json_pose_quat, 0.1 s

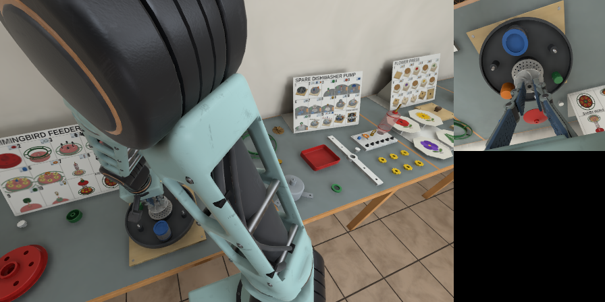R 396 230 150, 29 0 -96, -1 100 -1, 19. Base. Camera -3 110 727, 67 -22 -71, -31 -95 0
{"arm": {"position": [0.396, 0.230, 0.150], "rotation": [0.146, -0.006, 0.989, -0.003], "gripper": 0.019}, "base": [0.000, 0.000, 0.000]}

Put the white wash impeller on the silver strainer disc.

{"arm": {"position": [0.396, 0.230, 0.139], "gripper": 0.000}}
